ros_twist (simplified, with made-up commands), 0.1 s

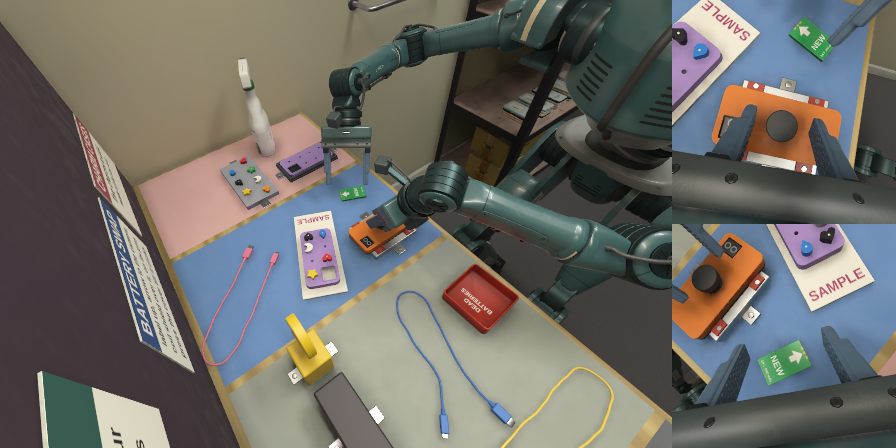R 527 -295 63, 34 46 -82, 80 -60 -1, 76. L 525 -157 63, 5 -56 -83, -100 -8 -1, 56. Base. Camera 814 172 584, -29 -55 -78, -84 54 -7

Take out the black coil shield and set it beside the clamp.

right_twist: {linear: {x: 0.035, y: 0.002, z: 0.065}, angular: {x: 0.00, y: 0.00, z: -0.64}}
right_gripper: {position: 0.076}
left_twist: {linear: {x: 0.000, y: 0.000, z: -0.034}, angular: {x: 0.00, y: 0.00, z: 0.00}}
left_gripper: {position: 0.056}
cmd_vel: {linear: {x: 0.000, y: 0.000}, angular: {z: 0.00}}
